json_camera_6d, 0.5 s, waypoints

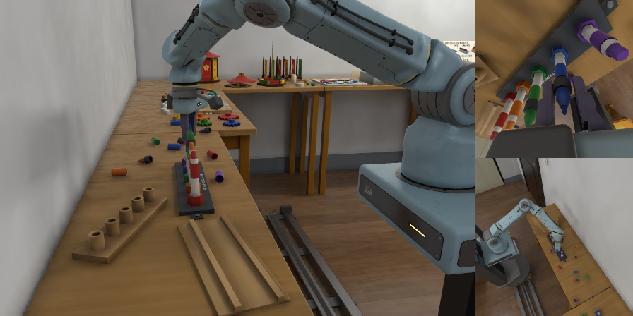R -122 -59 989, -1 95 31, 39 -28 88, 23. Base. Camera 361, 0 -95 -30
{"arm": {"position": [-0.122, -0.059, 0.989], "rotation": [-0.923, -0.124, 0.365, 0.385, -0.279, 0.880], "gripper": 0.023}, "base": [0.000, 0.000, 0.000]}

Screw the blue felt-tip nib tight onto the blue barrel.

{"arm": {"position": [-0.119, -0.057, 0.986], "rotation": [-0.991, -0.044, 0.126, 0.134, -0.299, 0.945], "gripper": 0.030}, "base": [0.000, 0.000, 0.000]}
